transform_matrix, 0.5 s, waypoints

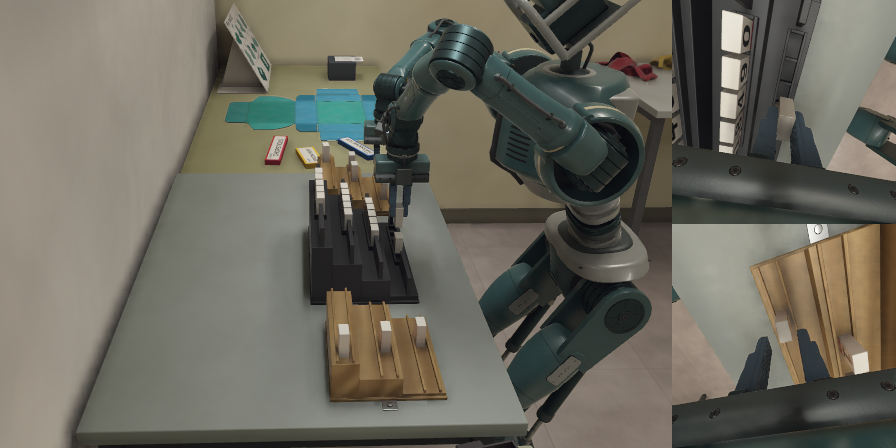R 351 -262 88, 0 1 -100, 100 -7 0, 30. L 351 5 105, 0 0 -100, -100 0 0, 15. Base. Camera 559 1371 758, -5 -89 -45, -100 5 2
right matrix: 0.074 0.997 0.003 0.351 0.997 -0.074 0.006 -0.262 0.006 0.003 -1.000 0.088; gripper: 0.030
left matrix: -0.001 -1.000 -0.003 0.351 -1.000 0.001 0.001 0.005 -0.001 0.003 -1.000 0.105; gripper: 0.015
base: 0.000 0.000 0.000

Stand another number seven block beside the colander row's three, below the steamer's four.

right matrix: 0.056 0.998 0.004 0.352 0.998 -0.056 0.005 -0.261 0.005 0.003 -1.000 0.072
left matrix: -0.001 -1.000 -0.003 0.352 -1.000 0.001 0.003 0.004 -0.003 0.003 -1.000 0.085; gripper: 0.000
